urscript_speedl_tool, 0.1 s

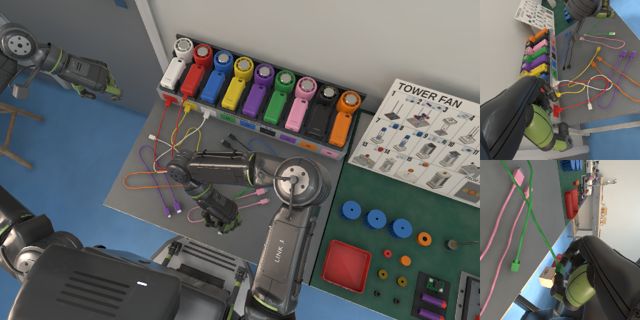R -48 865 86, -13 75 -65, 99 3 -16, 4, tips 18 34 106, 19 62 108, 7 45 63, -10 43 56, -22 42 51. L -350 729 411, 1 100 0, -100 1 7, 26, tips 16 -19 106, 16 -75 107, 6 -44 74, -10 -40 66, -21 -39 59. Base. Camera 951, 1 95 32, 100 -1 0

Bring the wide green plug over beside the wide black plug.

speedl(in_tool([-0.027, 0.027, -0.125, -0.76, 0.17, -0.85]), a=5) # right
rq_move(255) # right
set_thumb([0.000, 0.000, 0.000]) # right
set_index([0.000, 0.000, 0.000]) # right
set_middle([0.000, 0.000, 0.000]) # right
set_ring([0.000, 0.000, 0.000]) # right
set_little([0.000, 0.000, 0.000]) # right
speedl(in_tool([0.000, 0.000, 0.000, 0.00, 0.00, 0.00]), a=5) # left
rq_move(187) # left
set_thumb([0.000, 0.000, 0.000]) # left
set_index([0.000, 0.000, 0.000]) # left
set_middle([0.000, 0.000, 0.000]) # left
set_ring([0.000, 0.000, 0.000]) # left
set_little([0.000, 0.000, 0.000]) # left
set_base([0.000, 0.000, 0.00])
